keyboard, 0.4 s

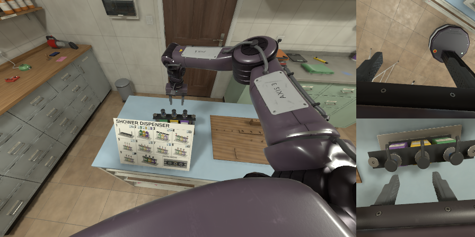R -8 498 507, 0 100 0, -100 0 7, 56. L -542 291 38, 0 100 0, 95 0 30, 110. Base. Head -17 52. Camera 749, 0 79 61, 100 0 0

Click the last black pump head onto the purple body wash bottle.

R> a40 r17 w8 q1 z5 L> a1 f1
